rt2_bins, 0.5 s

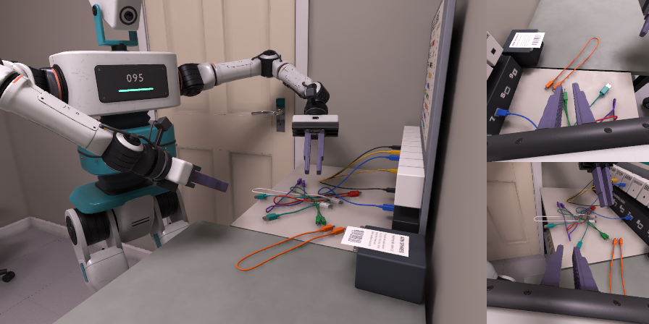R 425 56 928, 0 87 -50, 100 0 0, 19. L 540 288 937, 39 -59 -71, -84 -54 0, 19. Base. Camera 1013 -391 1193, -71 64 -27, 68 73 -4

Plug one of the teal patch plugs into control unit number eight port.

0 128 128 128 128 128 128 217 133 124 113 128 128 128 216 128 128 128
